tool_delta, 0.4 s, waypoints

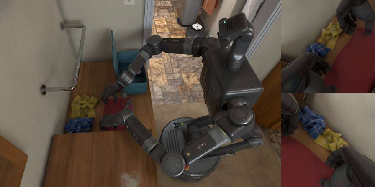R -155 969 659, 0 100 0, -99 0 -13, 35, tips 15 22 125, 21 72 126, 4 72 125, -12 73 122, -28 75 109. L -139 969 494, 0 100 0, 93 0 -36, 36, tips 15 -21 124, 21 -73 125, 4 -72 126, -13 -73 121, -27 -75 109. Base. Camera 1021, 3 80 60, 100 -3 0

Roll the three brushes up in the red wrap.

R497515518500500500501t500500500i500499500m500500500r500499500l500500500 L492483518500500499500t500500500i500500500m500500500r500500500l500500499 B500500500
